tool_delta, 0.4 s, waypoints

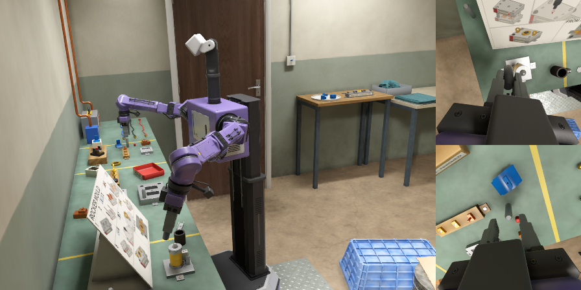R -609 667 2369, 0 100 0, -1 0 100, 40. L -169 571 1014, -30 95 3, 9 -1 100, 19. Base. Camera 755, -1 31 95, 100 4 0

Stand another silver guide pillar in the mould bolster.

R502500541 L500500499500500500481 B500500500
